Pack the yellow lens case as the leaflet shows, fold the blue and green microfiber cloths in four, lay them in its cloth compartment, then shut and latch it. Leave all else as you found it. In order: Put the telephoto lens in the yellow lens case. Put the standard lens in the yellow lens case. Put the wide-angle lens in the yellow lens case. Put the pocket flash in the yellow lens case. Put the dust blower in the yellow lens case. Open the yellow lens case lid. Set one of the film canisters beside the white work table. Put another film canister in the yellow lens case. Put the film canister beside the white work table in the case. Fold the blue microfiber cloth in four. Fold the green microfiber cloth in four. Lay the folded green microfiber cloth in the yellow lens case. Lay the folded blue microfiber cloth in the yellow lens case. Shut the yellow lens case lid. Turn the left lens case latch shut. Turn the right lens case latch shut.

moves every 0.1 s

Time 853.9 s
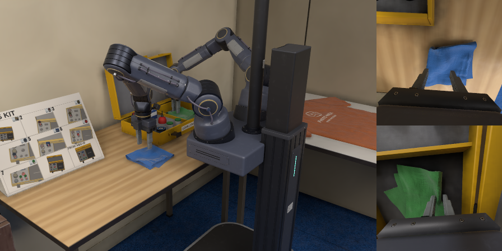C523 R489691755500600500422500563018e553590742 L458685635500600500574499433054e449578574

R506478492500493500517
R508478487500489500500
R509481484500485500518
R511486482500483500500
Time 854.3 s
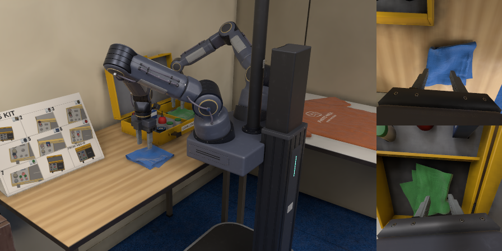C523 R492683749500600500412500548044e557582741 L458685634500600500574500433054e449578574

R511489482500482500506
R510494484500483500500
R509497485500483500506
R509500486500483500500
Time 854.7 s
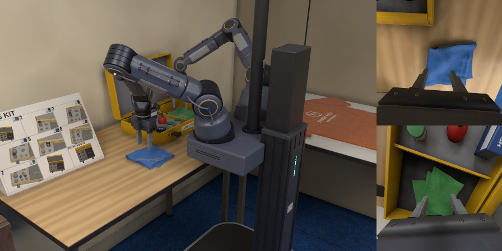C523 R496681742500600500403500524056e561578740 L458685634500600500574499433054e449578574

R509501486500483500506e506502503
R509503486500483500500
R509505485500483500505
R509505486500483500500
